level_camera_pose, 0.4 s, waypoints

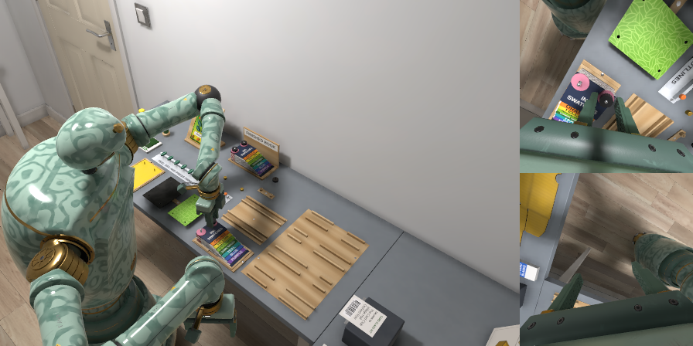R -111 938 491, 0 100 -1, -100 0 2, 88. L -151 1034 923, 0 100 0, 32 0 95, 31. Base. Camera 1096, 0 67 74, 100 0 0
R472734373500600499400500502088 L462758481500600500532500595031 B500500500

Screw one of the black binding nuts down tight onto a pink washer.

L462759481500600500533500595013
